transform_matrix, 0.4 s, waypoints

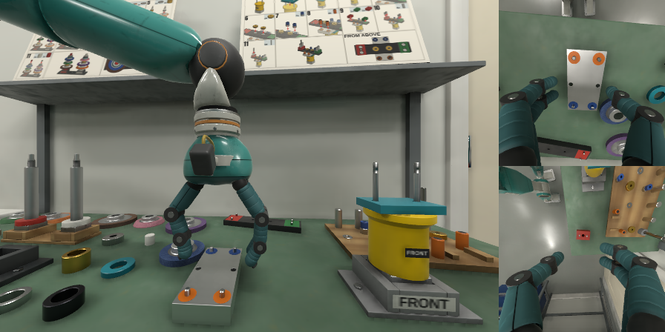R 346 -348 235, 0 0 -100, 100 -5 0, 53, tips 0 -36 145, 12 34 147, -12 35 147. L 409 50 50, 1 0 -100, 2 100 0, 72, tips 0 45 145, 12 -44 147, -12 -44 147. Base. Head 2 0. Camera 189 2 160, 100 3 0, 3 -100 0
right matrix: 0.054 0.999 0.004 0.346 0.999 -0.054 0.003 -0.348 0.003 0.004 -1.000 0.235; gripper: 0.053; thumb: 0.000 -0.036 0.145; index: 0.012 0.034 0.147; middle: -0.012 0.035 0.147
left matrix: -1.000 0.025 0.005 0.409 0.025 1.000 -0.004 0.050 -0.005 -0.004 -1.000 0.050; gripper: 0.072; thumb: 0.000 0.045 0.145; index: 0.012 -0.044 0.147; middle: -0.012 -0.044 0.147
base: 0.000 0.000 0.000
head: 0.028 0.001

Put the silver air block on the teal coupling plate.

right matrix: 0.054 0.999 0.004 0.347 0.999 -0.054 0.003 -0.348 0.003 0.004 -1.000 0.235; index: 0.012 0.035 0.147; middle: -0.012 0.034 0.147
left matrix: -1.000 0.030 0.005 0.413 0.030 1.000 -0.004 0.054 -0.005 -0.004 -1.000 0.021; gripper: 0.073
